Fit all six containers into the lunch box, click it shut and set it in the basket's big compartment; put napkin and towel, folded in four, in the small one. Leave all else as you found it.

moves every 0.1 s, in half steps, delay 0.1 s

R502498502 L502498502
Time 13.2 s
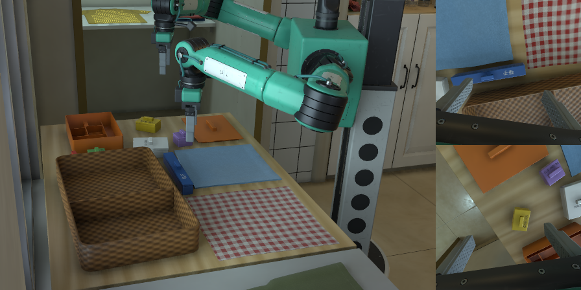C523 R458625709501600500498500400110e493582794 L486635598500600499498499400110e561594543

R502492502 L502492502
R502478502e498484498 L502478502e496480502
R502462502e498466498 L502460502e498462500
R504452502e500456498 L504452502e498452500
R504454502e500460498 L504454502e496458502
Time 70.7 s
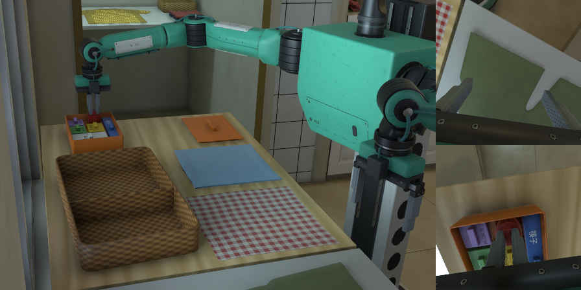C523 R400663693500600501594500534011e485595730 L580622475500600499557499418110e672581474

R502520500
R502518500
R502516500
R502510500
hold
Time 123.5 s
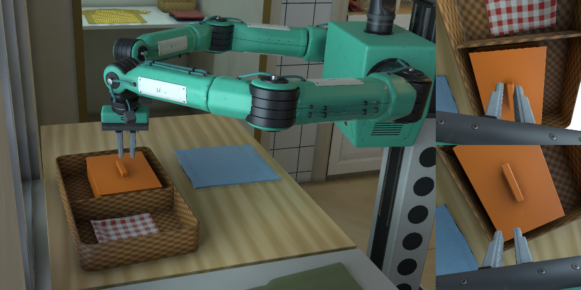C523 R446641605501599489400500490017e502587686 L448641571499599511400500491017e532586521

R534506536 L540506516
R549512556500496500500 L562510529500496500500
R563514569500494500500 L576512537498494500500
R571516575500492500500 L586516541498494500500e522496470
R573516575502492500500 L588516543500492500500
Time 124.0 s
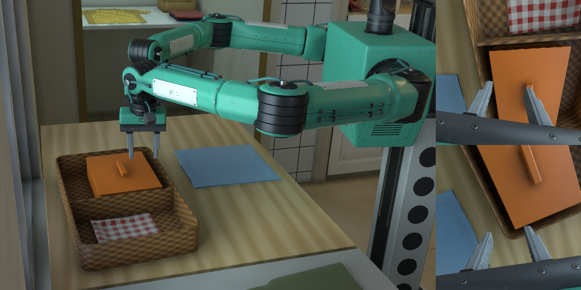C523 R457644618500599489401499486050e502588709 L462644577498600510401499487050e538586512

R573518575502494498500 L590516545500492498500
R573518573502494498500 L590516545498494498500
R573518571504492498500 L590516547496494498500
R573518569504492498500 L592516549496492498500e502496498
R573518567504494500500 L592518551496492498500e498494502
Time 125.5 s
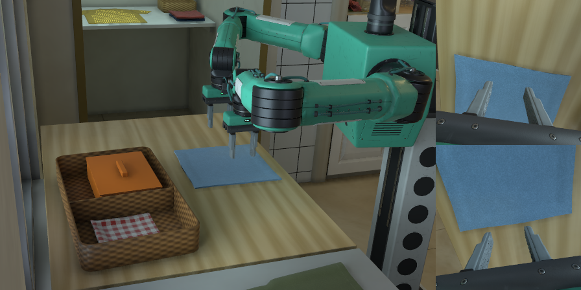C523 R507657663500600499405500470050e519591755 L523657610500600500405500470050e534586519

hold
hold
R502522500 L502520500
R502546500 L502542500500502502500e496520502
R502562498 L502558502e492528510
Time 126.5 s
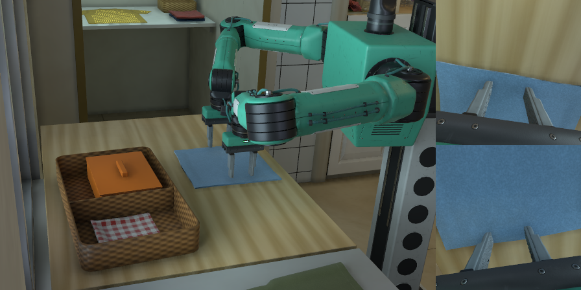C523 R507675662500600500404500471050e518601752 L523674611500600500404500471050e532596521

R502510500 L502510500
hold
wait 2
R502504500
R502504500500500500496 L502502500500500500496
R502502500
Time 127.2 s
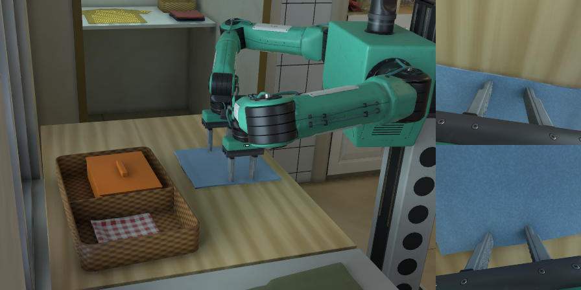C523 R507677662500600500404500471050e518601752 L523675611500600500404500471050e532596521

R502502500500498500496
L502502498500498500496
R502502500500500500496
L502504500500498500496
R502504500500498500496
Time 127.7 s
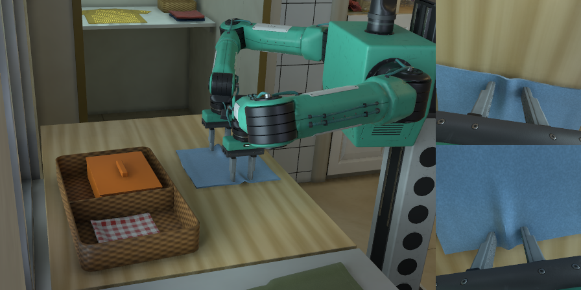C523 R507676662500600500405500470039e518601752 L523675611500600500404499470039e532597521

L502502500500500500496
R502502502500498500496
L502502498500498500496
R502504500500500500496
L502504500500498500496
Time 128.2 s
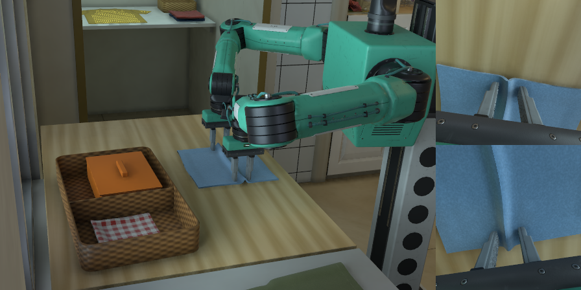C523 R507677662500600500405500469027e518601752 L523675611499600500405499470031e532597521

R502502500500500500496
L502502498500500500496
R502502500500500500496
L502504500500500500496
R502502500500500500496
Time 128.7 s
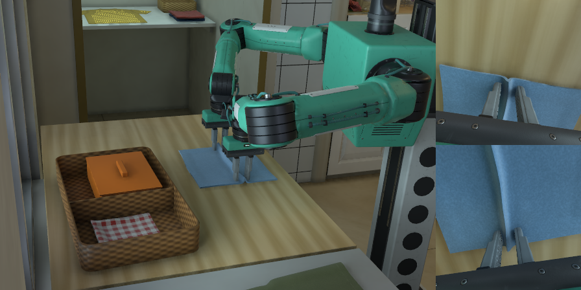C523 R507676662500600500405500469020e518601752 L523675611499600500405499469020e532597521

L502502498500500500496
R502490502500498500496 L502490500
R502474502 L502474500500500500496
R510460502500500500497 L510458502
R520448504 L518448504500500500497
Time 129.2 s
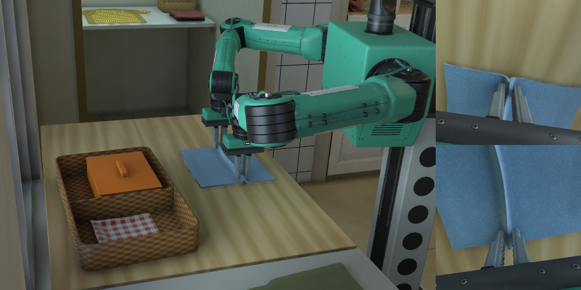C523 R507673663500600500405500468009e518599753 L523672611500600500405500469012e532594520

R532436506500500500497 L530436508
R538426510 L538428512500500500497
R542422512 L542422514e500450504
R544424512e514456516 L542422514
R540430510500500500497 L538428510
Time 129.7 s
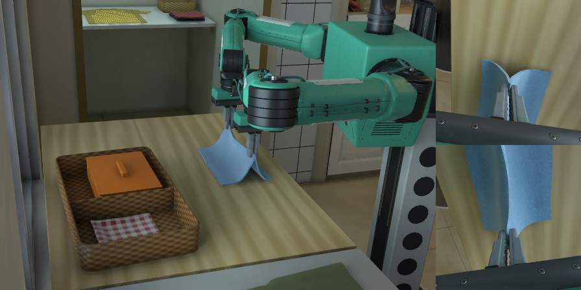C523 R516654665500600500405500468005e522589758 L532653614499600500405499469004e532582522

R534436508 L534438508
R518462504 L518464504
R500492498502500498505 L500492500
R478518492 L478518494
R462534488500500500500 L462536486
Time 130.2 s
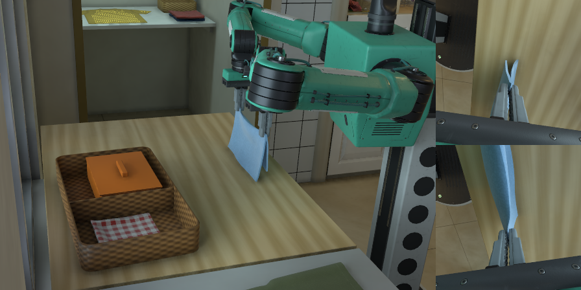C523 R520645666500600500405500469004e523586759 L537643615499600499405499470004e533578522

R450538484 L452540482
R446534481 L446534481
R442534481 L442536479
R440540481 L440540479e504520488
R440544481e480518472 L442544479
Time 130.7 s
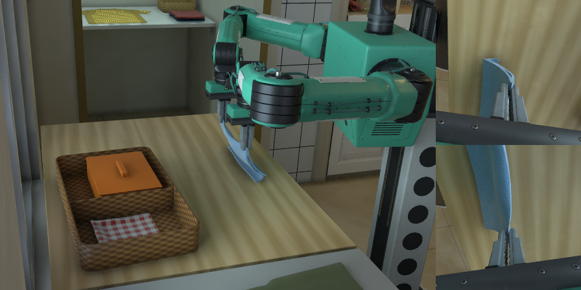C523 R505655662501600500405501469004e518592753 L522654610500600500405500470004e534586519

R442544481e480516470 L442544481
R448540484 L446542481
R452536486 L452538484
R456530486 L458532486
R460530488 L462530486
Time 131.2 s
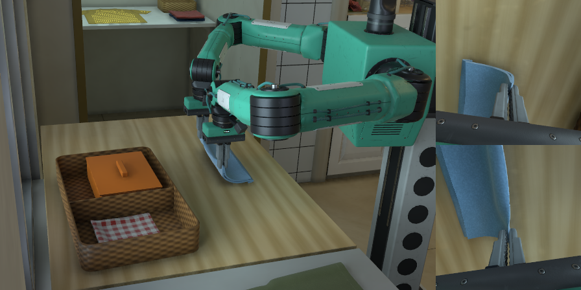C523 R490667657501600500405501469004e514597746 L506666606500600500405500469004e533592518

R464526488 L464524488
R468522490 L468522490
R482512494 L482514494
R494502498500500502524 L494504496500500502524
L502498498
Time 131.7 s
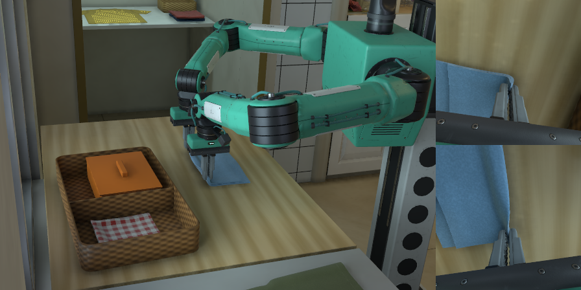C523 R482673655500600500405500469004e512600742 L498672603500600500405500470004e533595519

hold
hold
hold
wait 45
L500498500
R490498496 L488498496
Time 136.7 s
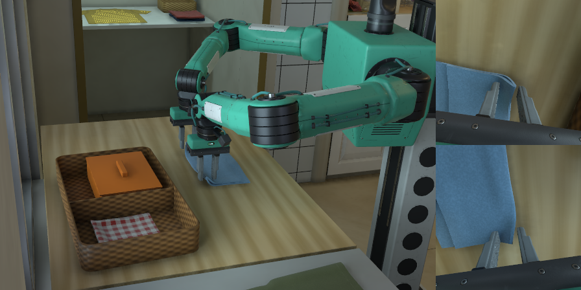C523 R482673655500600500405500469028e512600742 L498672603499600500405499470028e533595519

R474496492 L474496492
R470490490 L470490490
R474482492 L476482492
R488464496 L488464496
R504448500500502500516 L500448500500500500516e502470498
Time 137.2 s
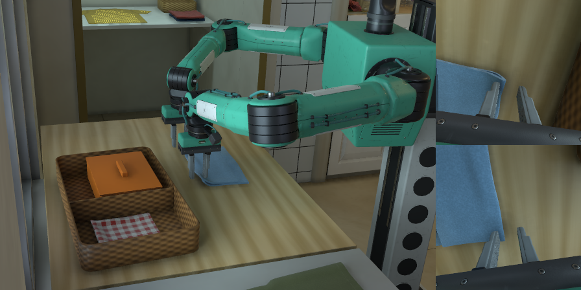C523 R475669653500600500405500469028e510598739 L492668601499600500405500470028e533594519

R520454504498510500500 L502454502502508500500
R534472508496520500500e510488522 L496472500504520502500
R544486508494530498500e512494526 L490486502506530502500
R550492506492534498500e514500528 L486492504506534500500
R552494502492534498500 L486496506506536500500
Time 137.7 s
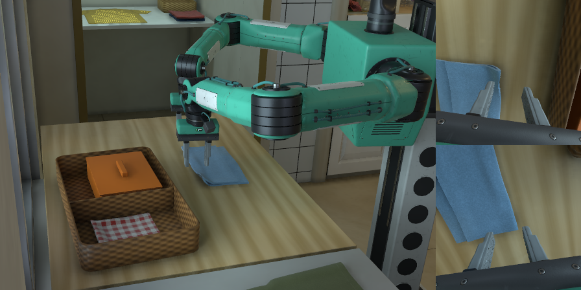C523 R485662655500600496401500489044e513595745 L490660602499600504401500489044e534590518

R552496502494536500500 L488496510508536500500
R552496498494536500500 L490498514508534500500
R552496496494536500500 L490498516506534500500
R552498494494534500500 L494498518504536500500
R550498492494534502500 L496498520504536500500
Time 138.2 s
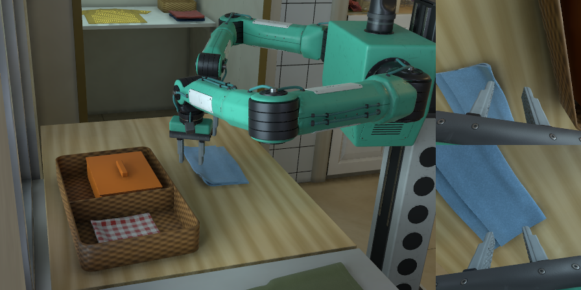C523 R499661654498599490403500523044e517596751 L487660606502600510403500524044e532593520

R548496488494536502500 L496498524506534500500
R546496486496536500500e496496496 L498498524506534498500
R544498484496536500500 L500498526504536498500e486504524
R542496482496534502500 L502498528502536500500e484502528
R538496482498534502500 L506496530502534500500e484504528
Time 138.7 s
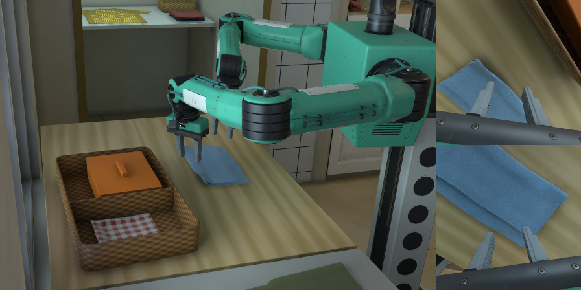C523 R511660650492599488416500554044e516596750 L486660613507599512416500555044e529595526

R534498482498536502500 L508498532502534498500e484506530
R530500478498536502500 L506500530502534498500e484504532
R526504478498536502500 L508504530502536498500
R518504476498534502500 L506504528502536498500
R510504474498534502500 L506504530502536498500
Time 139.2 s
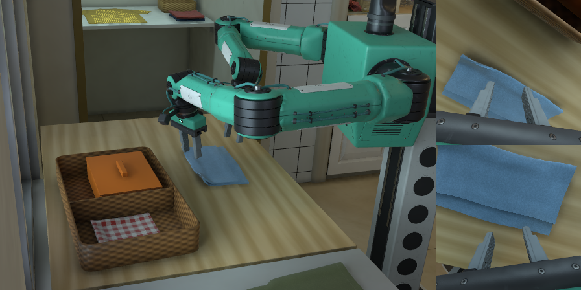C523 R518661645486599490439500579044e512598742 L487661621514599510440500580044e525596534

R506504474498536500500 L506506528502534500500
R502506474500536500500 L506508526502534500500
R498506476500534500500 L508508524500534500500
R496506478500530502500 L510508520500530500500
R496504486500520502500 L508504512500520500500
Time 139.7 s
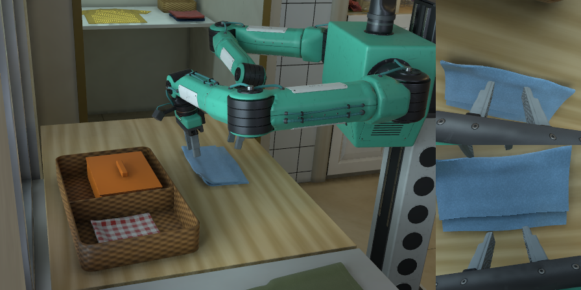C523 R518663638483598494468500595044e507601732 L489663629517598506468500595044e522599542

L504500504
hold
hold
R510522494500498498500 L506514500500498502500e500500500
R516546488 L512532500500498504500
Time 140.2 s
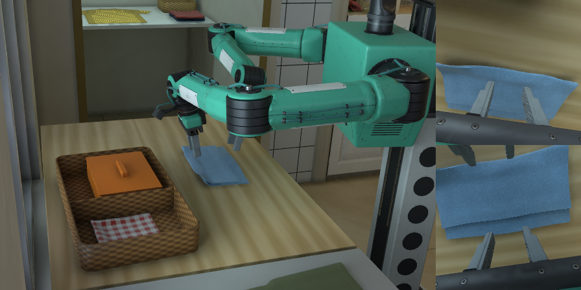C523 R518665637483598495471500596044e507603730 L489665629516598505471500596044e522599543

R512550490e498526486 L510538498
R508540492500498500500 L506536498
R506530496 L504528500
R502524500 L504524500
R502512500 L502512500
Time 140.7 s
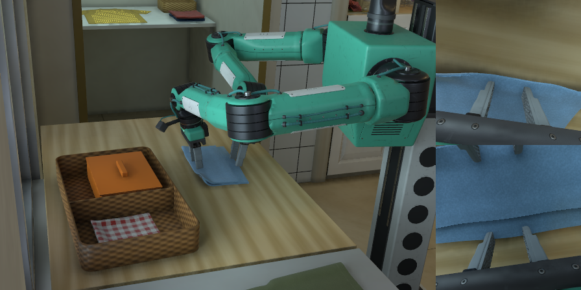C523 R520676636484599495470500595044e507609728 L491674629515599505470500595044e522603543

R502502500
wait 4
R500502500 L502502500
R500504500 L502504500
R502502500500500500496 L502504500500498500496
L502504500
R500504500 L504504500500500500496
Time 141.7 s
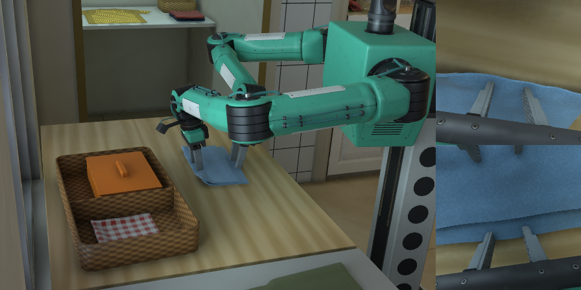C523 R520676636484599495470500595044e507609728 L491674629515599505470500595040e522604543

hold
R500504500500498500500 L502506500500500500496
R500504500500498500496 L502506500500498500500
L502504498500498500496
R502504500500500500496
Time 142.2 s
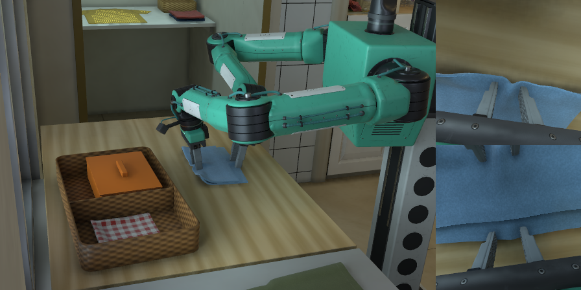C523 R520677636484599495469500595037e507609728 L491674629515599505469499595030e522604543

L502504500500500498496
R502504500500500500496
L504506500500498500496
R502502500500500500496
L504504498500500500496
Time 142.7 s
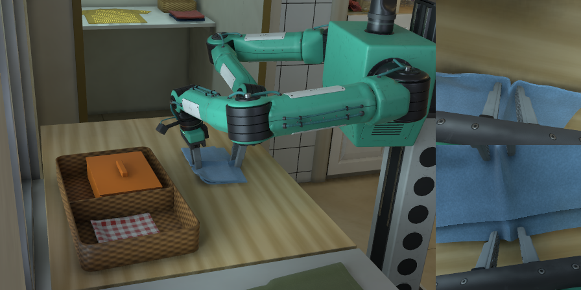C523 R520676636484599494469500595026e507609728 L491674629515599506468500595022e522604543

R502504500500500500496
L502506500500500500496
R502504500500500500496
L502504498500500500496
R500504500500500498496
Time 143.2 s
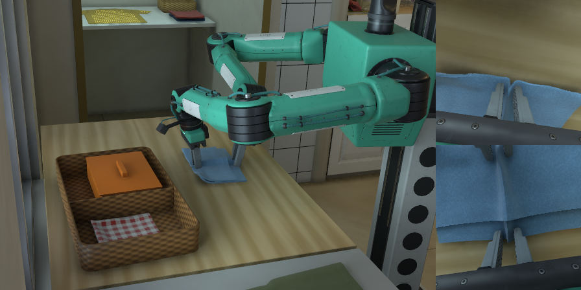C523 R520677635483598494469500595018e507609728 L491674629515599506468499595012e522604543

L504506498500500500497
R502504500500500500496
L504504498500500498497
R502504500502500500497
L502506498
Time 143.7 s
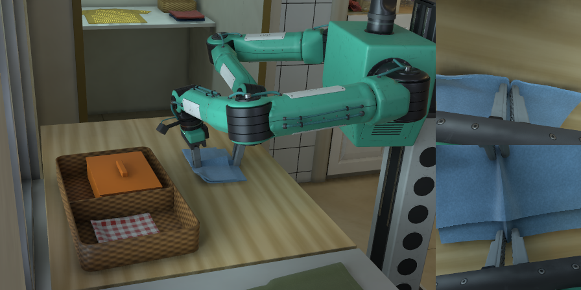C523 R520677636484599494469500595007e507609728 L491674629515599506468499595006e522604543

R502504500500500500497
L504506498498500500497
hold
hold
hold
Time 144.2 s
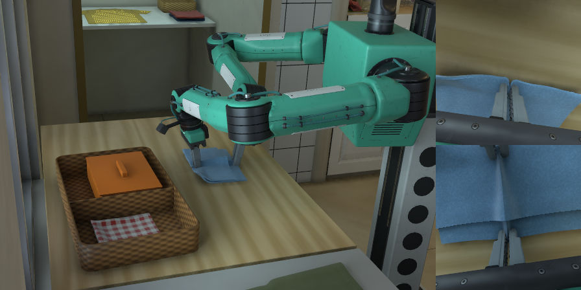C523 R520677636484599495469500595004e507609728 L491675630515599505468500595005e522604543

R502490500500500500505 L504490498
R502476500 L502476498500500500505
R502462498 L502464500
R502454500 L502452500
R502440500 L502438500
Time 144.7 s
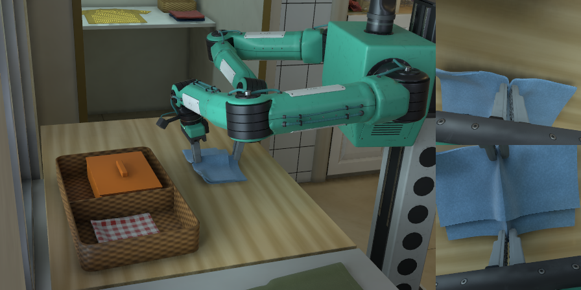C523 R519669636484598494468500595004e506605728 L491667629515599505468500595006e522601542

R502426500 L502426500e500462496
R504420500 L502418500
R504418500 L502418498
R502418498e500448500 L500418498e500458504
R502418498 L500416500e502454504
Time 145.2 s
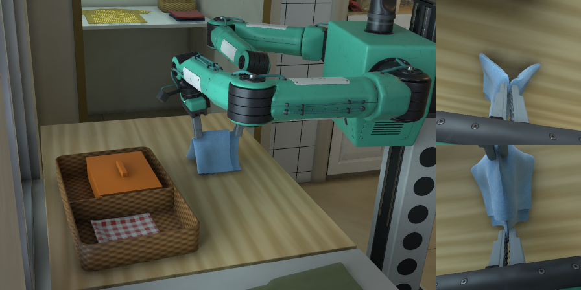C523 R520648636484598494468500595004e506592729 L491646629515599505468500595006e523589541

R502418500 L502416502e502458506
R502422500 L502420500e502464506
R502436498 L500436500e502470506
R502454498 L502456500
R502478500 L502476498
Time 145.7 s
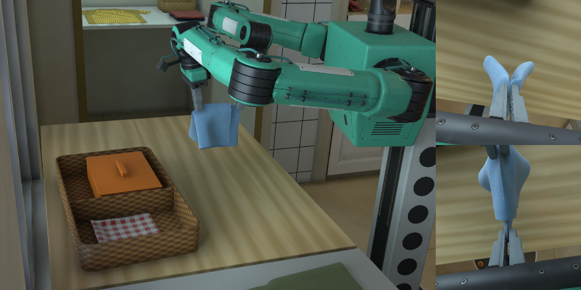C523 R520629636484599494468500595004e507581728 L491628629515599505469500595006e523579542

R502492500
hold
hold
hold
hold
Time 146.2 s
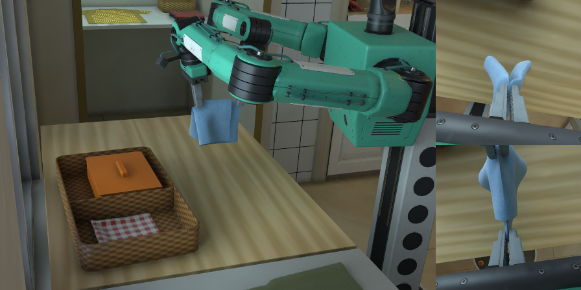C523 R519629636484599494468500595004e507581728 L491627629515599505469500595006e523579542

B501500502
B508501510
B520502523
B531504537
B539506547
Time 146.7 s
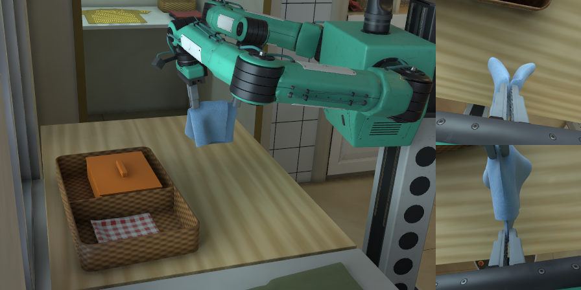C523 R512628627484598493462500593004e494581718 L484627619515599506462500593005e522579534

B545507554
B547507557
L504496500 B545506554
B539505547
B531504538
